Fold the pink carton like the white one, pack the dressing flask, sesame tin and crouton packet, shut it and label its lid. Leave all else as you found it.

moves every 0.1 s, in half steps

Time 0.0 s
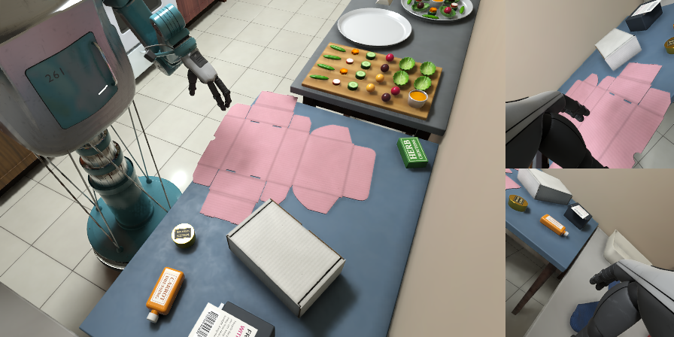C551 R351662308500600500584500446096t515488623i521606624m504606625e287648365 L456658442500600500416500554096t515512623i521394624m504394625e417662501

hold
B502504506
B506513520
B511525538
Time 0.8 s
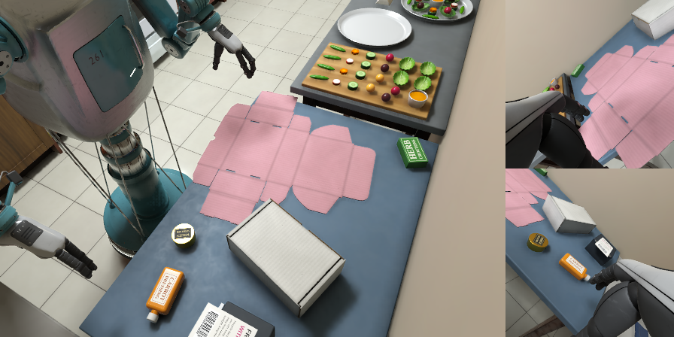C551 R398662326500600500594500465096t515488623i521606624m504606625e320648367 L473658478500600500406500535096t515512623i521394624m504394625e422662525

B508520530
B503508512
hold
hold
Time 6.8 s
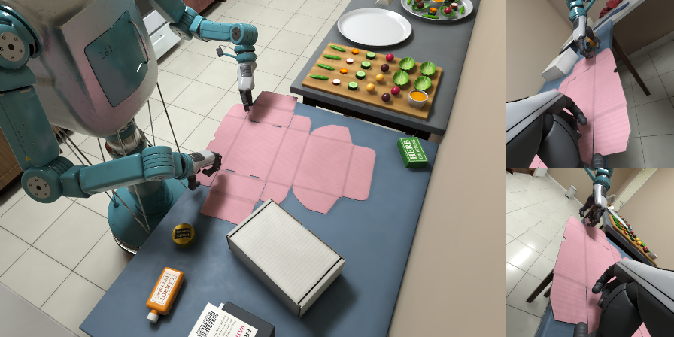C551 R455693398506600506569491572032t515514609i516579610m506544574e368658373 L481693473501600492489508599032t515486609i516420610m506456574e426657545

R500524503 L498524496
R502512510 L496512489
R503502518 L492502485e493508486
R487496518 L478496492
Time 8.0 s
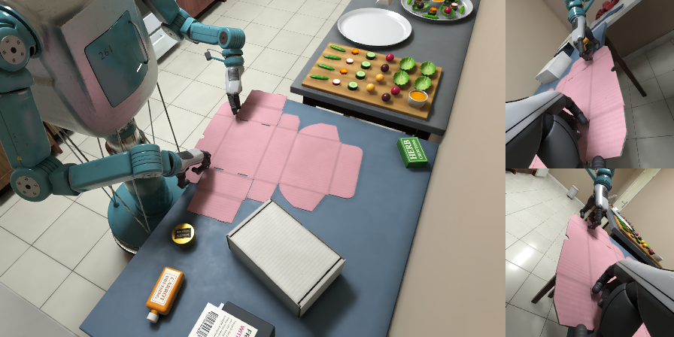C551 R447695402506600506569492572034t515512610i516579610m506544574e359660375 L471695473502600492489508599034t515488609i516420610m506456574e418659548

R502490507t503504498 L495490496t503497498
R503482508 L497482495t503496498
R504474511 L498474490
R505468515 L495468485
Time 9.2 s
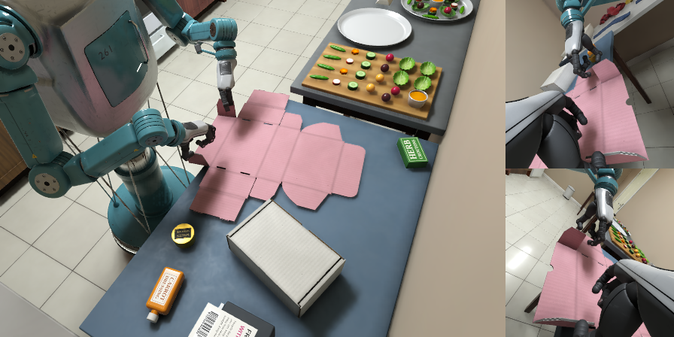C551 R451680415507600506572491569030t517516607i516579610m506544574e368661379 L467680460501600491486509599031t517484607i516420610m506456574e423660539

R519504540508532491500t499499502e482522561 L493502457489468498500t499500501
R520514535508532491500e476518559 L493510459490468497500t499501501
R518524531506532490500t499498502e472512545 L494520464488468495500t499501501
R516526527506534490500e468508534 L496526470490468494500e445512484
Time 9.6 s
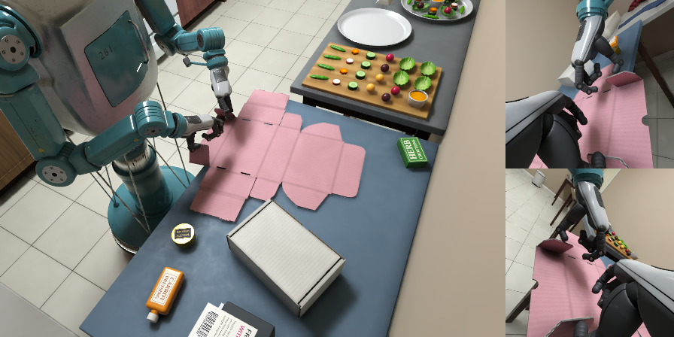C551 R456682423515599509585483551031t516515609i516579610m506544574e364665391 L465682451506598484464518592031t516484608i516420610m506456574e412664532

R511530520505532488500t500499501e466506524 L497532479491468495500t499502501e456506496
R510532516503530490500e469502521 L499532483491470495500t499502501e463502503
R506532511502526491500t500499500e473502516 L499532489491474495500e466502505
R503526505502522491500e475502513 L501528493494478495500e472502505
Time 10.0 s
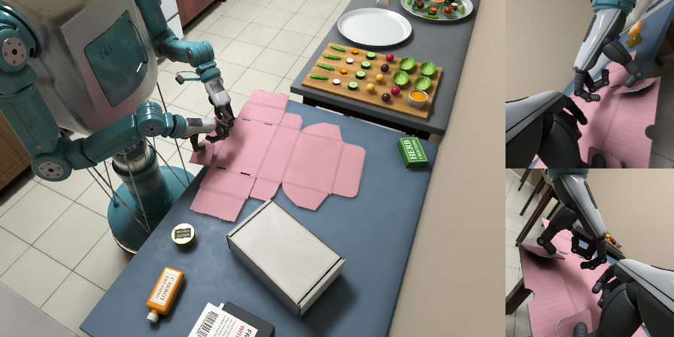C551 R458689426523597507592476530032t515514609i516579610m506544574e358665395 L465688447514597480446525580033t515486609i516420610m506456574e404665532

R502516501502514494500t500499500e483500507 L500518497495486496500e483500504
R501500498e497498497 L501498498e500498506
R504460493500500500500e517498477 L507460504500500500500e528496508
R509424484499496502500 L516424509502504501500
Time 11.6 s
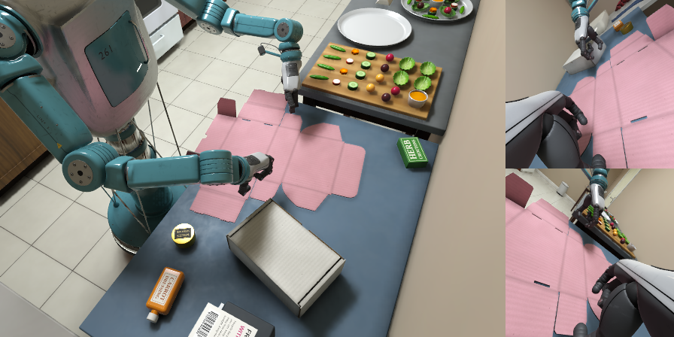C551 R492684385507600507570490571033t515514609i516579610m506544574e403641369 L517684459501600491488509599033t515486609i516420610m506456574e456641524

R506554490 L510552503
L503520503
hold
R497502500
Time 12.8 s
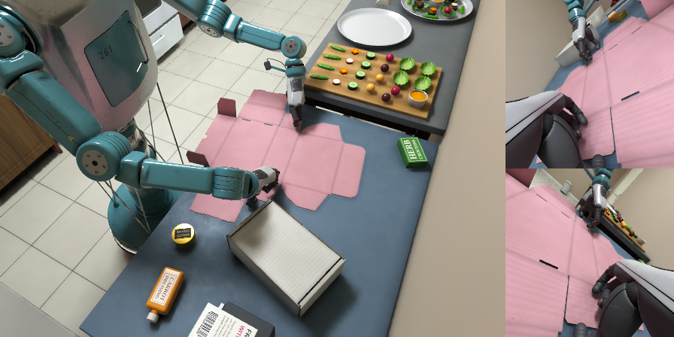C551 R495696386506600506569492572033t515513609i516579610m506544574e409640374 L519696458501600491489509599033t515487609i516420610m506456574e457639518

R492496503t501501499 L488494490t501499499
R487494500t501502499 L484494491
R489492498 L484492491
R493490502t502503499 L489490491
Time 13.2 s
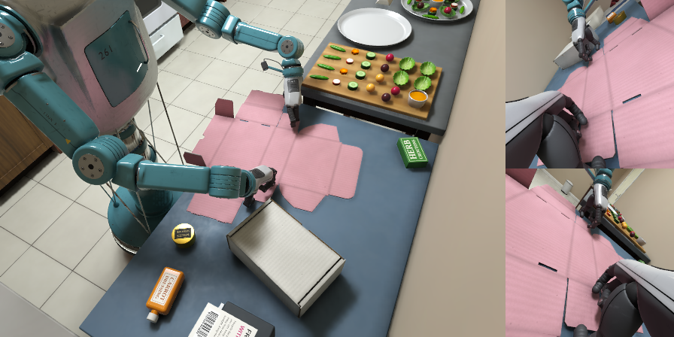C551 R493695385506600506569492572034t514512610i516579610m506544574e406641373 L517695457502600491489509599034t514488609i516420610m506456574e456641520

R499484504 L495484493t502497499
R502476510t503503498 L497476492
R504466514 L495468488
R507464519 L493464481
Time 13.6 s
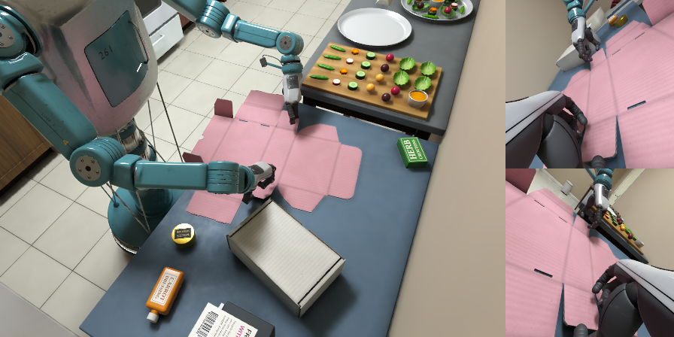C551 R493691386506600506569492572033t515513609i516579610m506544574e405641371 L516690456502600491489509599034t514487609i516420610m506456574e456641521

R509464526 L491464474t503497498
R511466533 L489468467
R513470537t502503499 L486472461t503497498
R515478544 L484478457
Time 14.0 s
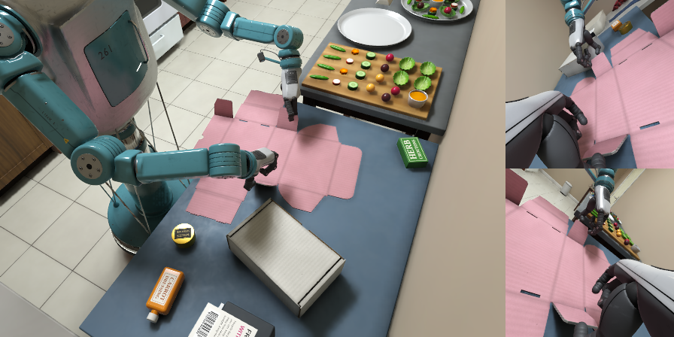C551 R495683391506600506569492572032t516514608i516579610m506544574e407640372 L515683450502600491489509599032t516485607i516420610m506456574e457640519

R516486546501502498500 L484486454499498502500t502498500
R518492547504512495500t501501501 L487492454497486500500t501499501
R520500544505526494500t500500501 L489498454493474499500t501500501
R520508541507532492500 L491506455489468498500t500501502
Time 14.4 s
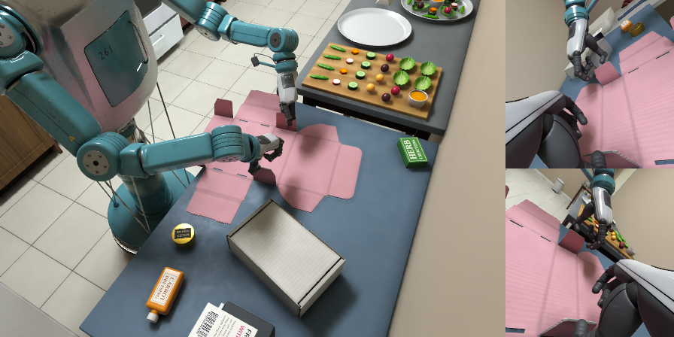C551 R498680401509599507575489565030t518516607i516579610m506544574e408642376 L512680441503599489480511597030t517484607i516420610m506456574e455642515

R520516535508534491500t499499502e481526516 L493514459487466497500e474526499
R518524531506534490500t498498502e480524511 L494524464490466497500t499502502e478522505
R516528527506532490500t498498502e478526516 L496530470490468497500t498503502e479520506
R512530523506532490500e479524519 L495532475488468495500t498502501e476522503
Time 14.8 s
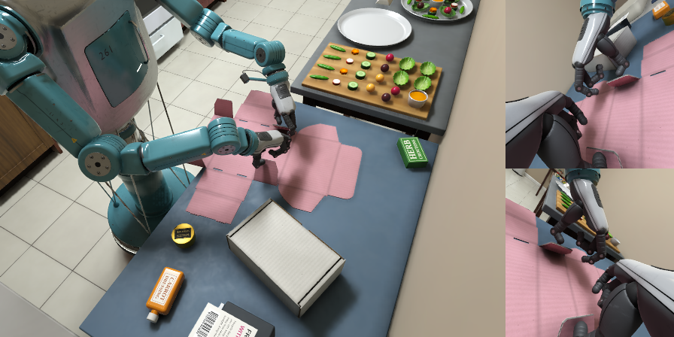C551 R502684407517598508587481545032t516515609i516579610m506544574e404647379 L511684433508598483458519589032t517485609i516420610m506456574e451646515

R510532516505530488500t499499501e477522517 L497534482490468494500e470526498
R506536511505530488500e478524523 L498538487490470494500t499501500
R505538507503528490500t500499500 L499538492492474493500
R503526503 L500524497495484496500
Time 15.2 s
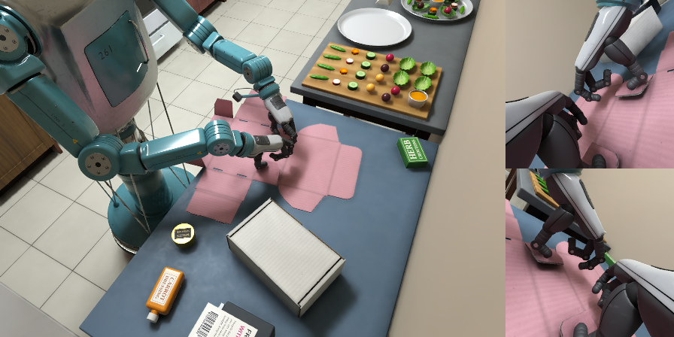C551 R504691410526596507593473524032t515514610i516579610m506544574e400652384 L511691430516596479441527577033t515486609i516420610m506456574e444652514

R501504498500506497500 L502502501
R497458492e501490472 L502458507e519490521
R490420487499498502500 L501422517500502500500
R477416472497490503500e495482451 L498418536504508501500
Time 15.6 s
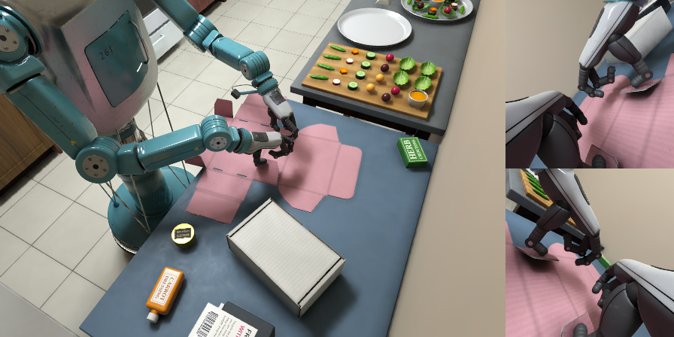C551 R504684408527596506594473522033t515513609i516579610m506544574e399651380 L511684431518596479440528575033t515487609i516420610m506456574e445651517

R460438458498482506500t500501499e483484446 L496438557506516502500t500499499e521484552
R444466439496474507500 L495466583507524504500
R432486426495470509500 L490488600509532505500
R423500421494466510500 L488498611510534506500
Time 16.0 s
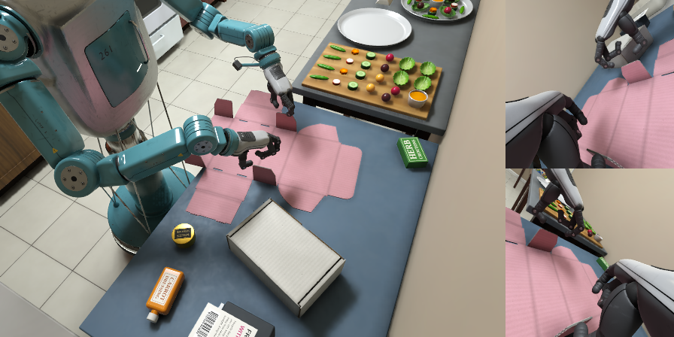C551 R493675397521597507590478538032t515514609i516579610m506544574e393647366 L510675447513597481452522585033t515486609i516420610m506456574e449647532

R420504418495464512500 L487502613510536506500
R421506417495464512500 L487506613512536505500
R423508418495466512500 L488510611512534505500
R429520429497470510500 L490520600509530505500
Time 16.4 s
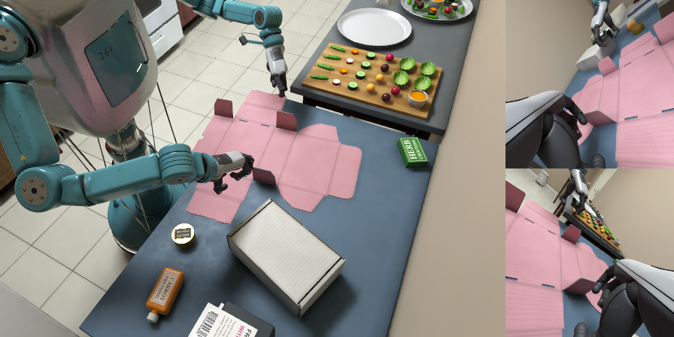C551 R476676380512599507578486561032t515514609i516579610m506544574e382640353 L507676471506599487475514596032t515486608i516420610m506456574e449640549

R443536440496474507500 L492538583508526507500
R460560458498482506500 L494560559506518505500
R474574472498488506500 L499572538504512501500
R486558485 L497558519
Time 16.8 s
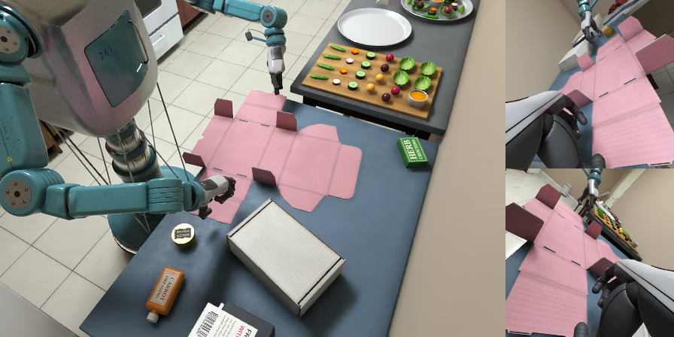C551 R466687370506600507569491571032t515514609i516579610m506544574e378639351 L505687485501600491488509599032t515486608i516420610m506456574e447639554

R497530495 L499530507
R500510500 L500510500
R500504500 L500504500
hold
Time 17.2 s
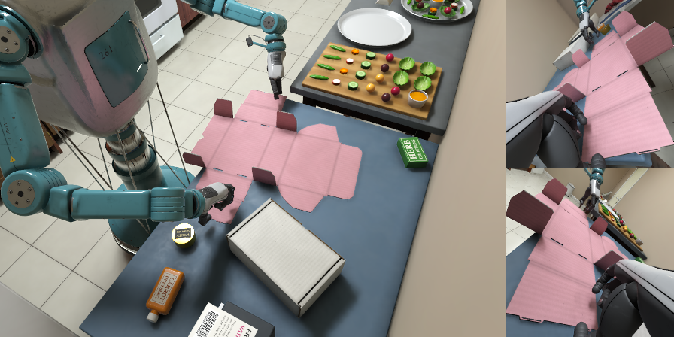C551 R466691369506600506569491572032t515514609i516579610m506544574e378640352 L505691485502600491489509599032t515486608i516420610m506456574e446640553

hold
R500510500 L500510500
R502520501 L501520498
R500526503 L501526498
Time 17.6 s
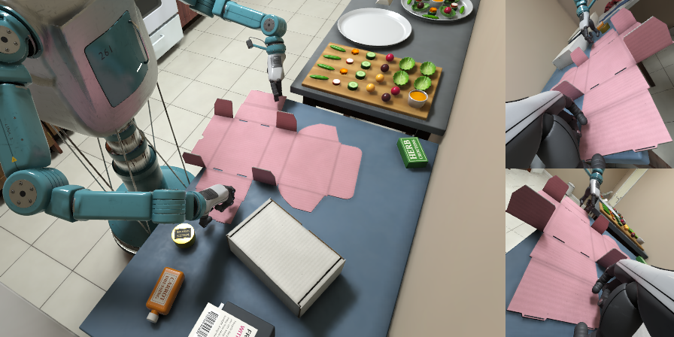C551 R466694370506600506569491572032t515514609i516579610m506544574e378641352 L505694485502600491489509599032t515486608i516420610m506456574e446641552

R500524503 L500522497
R502514510 L497514492
R507500517 L495502485
R505488512 L496488486
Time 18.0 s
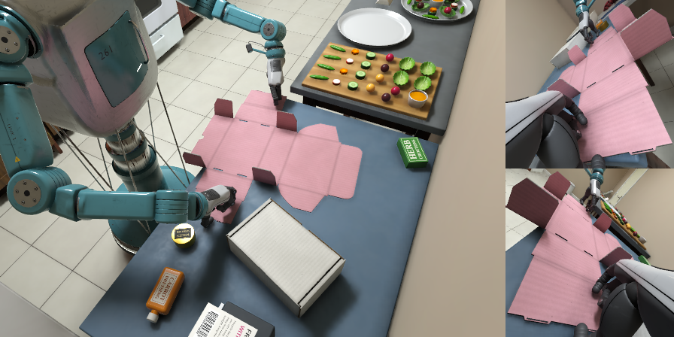C551 R466696371506600506569492572033t514513609i516579610m506544574e379642354 L505696484502600492489509599034t514487609i516420610m506456574e446642551

R503478508t501500500 L498478490t501500500
R503470508 L497470492
R505468512 L495468488t502498499
R506466518t503502499 L493464483t503498499
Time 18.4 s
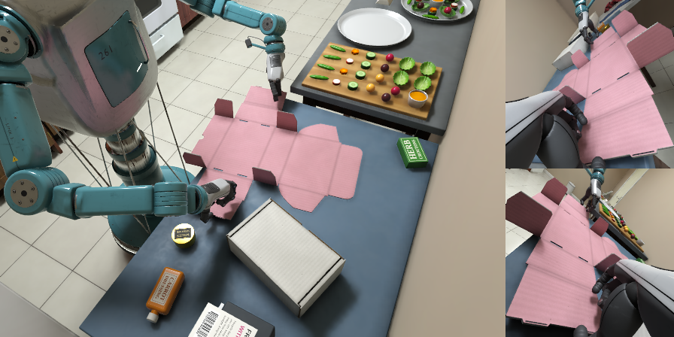C551 R467690372506600505569492572035t514511610i516579610m506544574e379641352 L504690483502600492489508599035t514488609i516420610m506456574e446641552

R507464522t503503499 L491464477t503497499
R509464529t503504499 L489464470
R511466536 L486466464t504496499
R515472544t503505499 L484472457
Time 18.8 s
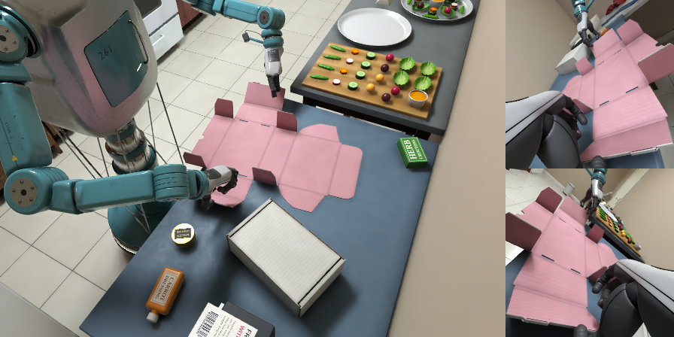C551 R468682377506600505569492572034t514512609i516579610m506544574e380639352 L503682478502600492489508599034t514487609i516420610m506456574e448639552

R516480548t503504499 L482480453t504496499
R517490551t503504499 L482490450
R515498547 L484498454
R508502531 L488502471
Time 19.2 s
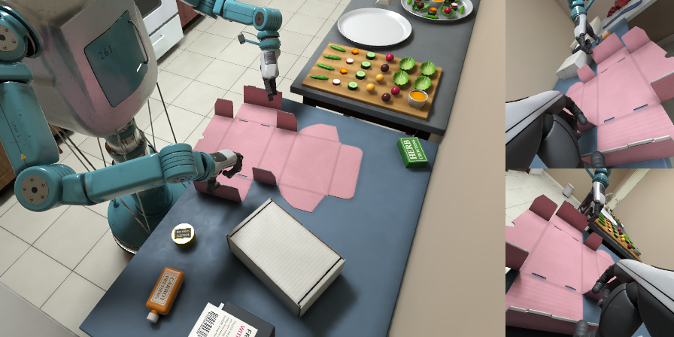C551 R472679386506600505569492572030t517516607i516579610m506544574e384640354 L500679469502600492489509599030t517484607i516420610m506456574e450640548

R502502513 L494502489
R500486503t501500502 L498484499t501501502
R498468499t501499502 L499468502
R500472497t499498502 L502472501500500500500t499502502
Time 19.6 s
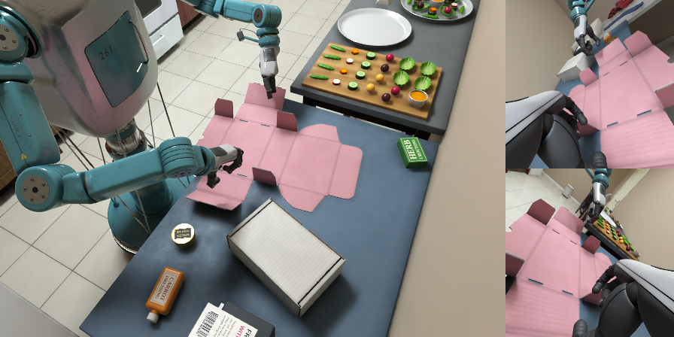C551 R472675387506600506569492572030t517516609i516579610m506544574e385639353 L499675468502600491489509599031t518484609i516420610m506456574e451639547

Rt498498501 L499488502t498502500
Rt498498500
L500500500
hold
Rt500498503i500503505m500500504
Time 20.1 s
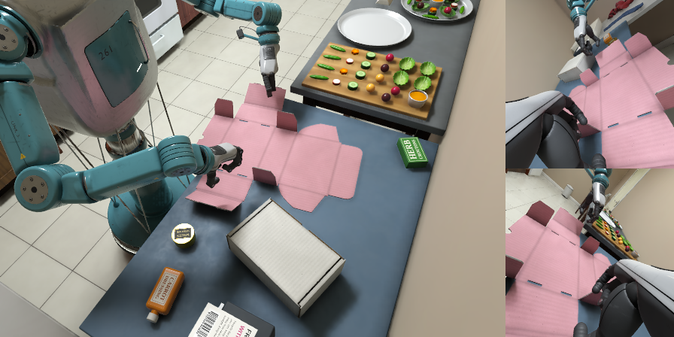C551 R472674387506600506569492572032t515514609i516580610m506544575e385639353 L499674468501600492489508599033t516486609i516420610m506456574e451639548

R500500500t501492511i501512512m499502520
Rt501483514i503521514m498522542
Rt498478510i504519509m498555545
Rt500483504i505514502m499554530
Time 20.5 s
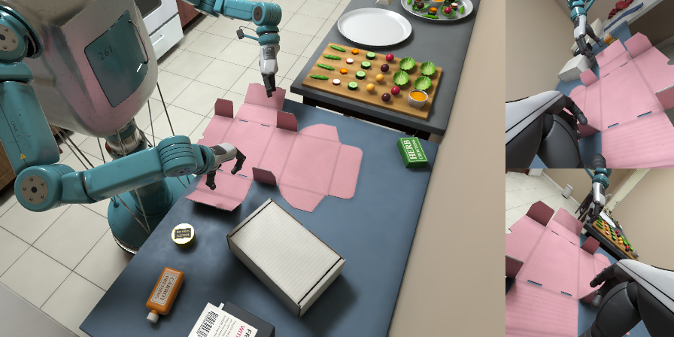C551 R472674387506600506569492572079t515495623i519602624m504576622e385639353 L499674468501600492489509599033t516486609i516420610m506456574e451639548

Rt501490500m500541510
Rt500496500m500520500
Rt499498500
Rt499499500
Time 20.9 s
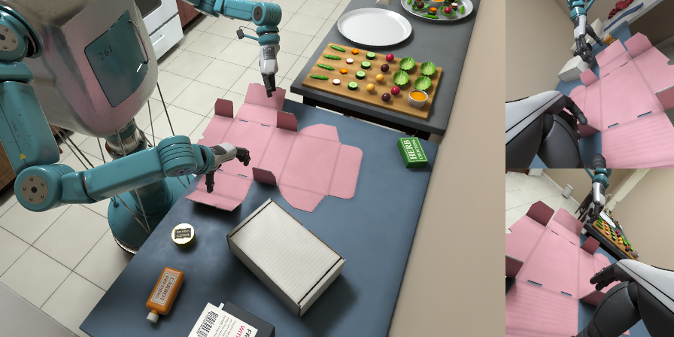C551 R472674387506600506569492572096t515488623i521606624m504606625e385639353 L499674468501600492489509599033t516486609i516420610m506456574e451639548

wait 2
Lt500502504i500497505m500500504
Lt501508511i501489512m499499520
Lt501517514i503480514m498478542
Lt498522511i504481510m498445546
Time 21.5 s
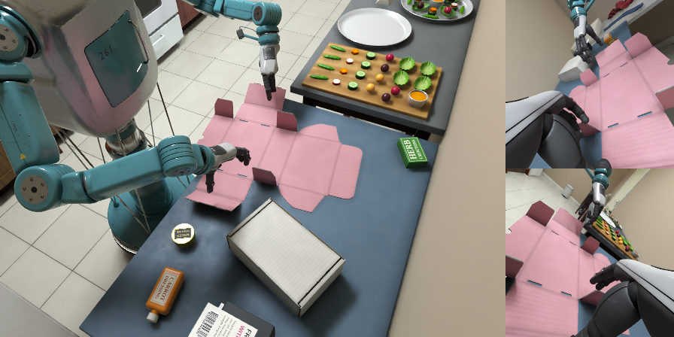C551 R472674387506600506569492572096t515488623i521606624m504606625e385639353 L499674468501600492489509599047t517494619i516408621m505455595e451639548

Lt500517505i505486503m499446531
Lt500510500m500461510
Lt500504499m500480500
Lm500490499
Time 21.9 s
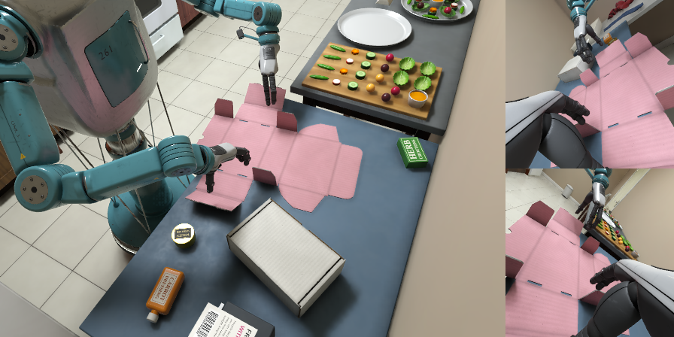C551 R472674387506600506569492572096t515488623i521606624m504606625e385639353 L499674468501600492489509599096t516511623i521394624m504399626e451639548

hold
hold
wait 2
R500500506500498500500 L497500500t500498501m500501500
R505502528499494502500 L479500500500506494500t500489501i500506501m500506500
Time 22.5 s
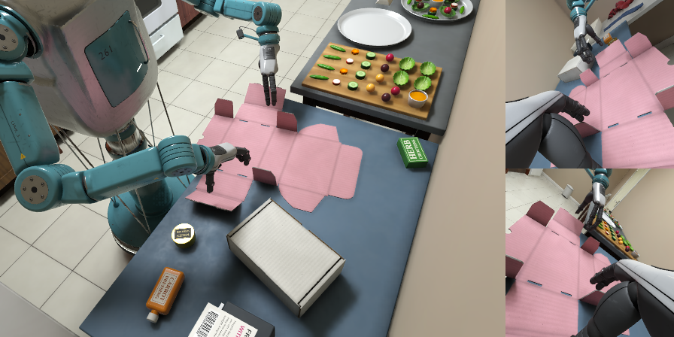C551 R472674387506600506569492572096t515488623i521606624m504606625e385639353 L499674468501600492489509599096t515512623i521394624m504394625e451639548

R511504554497488503500 L457500500499510486500t500483501i500511501m500512500
R512506569496486502500 L445500500500512482500i500512501m500512500
R512508571496484502500 L445500500500512482500t500489500i500512500m500512500
R511506570496484502500 L446500498500512484500t500488500i500512500m500512500
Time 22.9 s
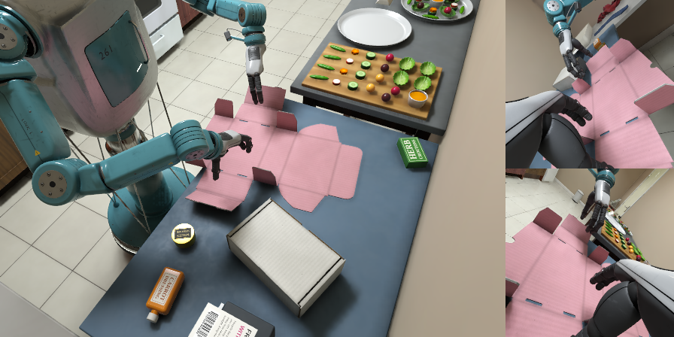C551 R474675400504600504561495579096t515488623i521606624m504606625e392641358 L489674468512599491498509600073t515495624i521408626m504407625e446640554

R511506570496484505500 L446500498500512484500t500486500i500511500m500512500
R512508569496486505500 L445500500502512483500t500487500i500511500m500512500
R512510566496486502500 L445500500500512482500t500491500i500512500m500512500
R510514559497486500500 L446500501500512484500t500498500i500510500m500510500
